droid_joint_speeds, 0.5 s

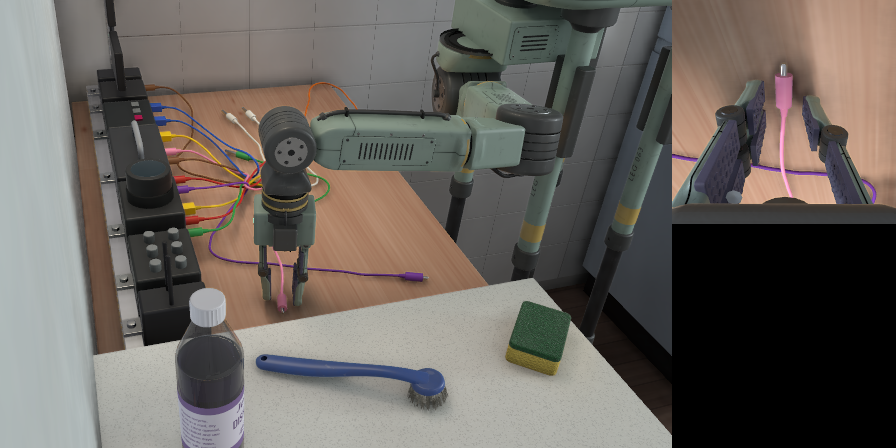R joints -80 103 87 86 -103 -94 -83, 683 327 27, 0 0 -100, 97 -25 0, 31. Torso joints 577. Base. Camera 931 1130 714, -31 -77 -56, -94 33 7

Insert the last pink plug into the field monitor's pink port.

[0.00, -0.01, 0.01, 0.00, 0.01, 0.01, 0.00, 1.00, 0.000, 0.000, 0.000, 0.000]
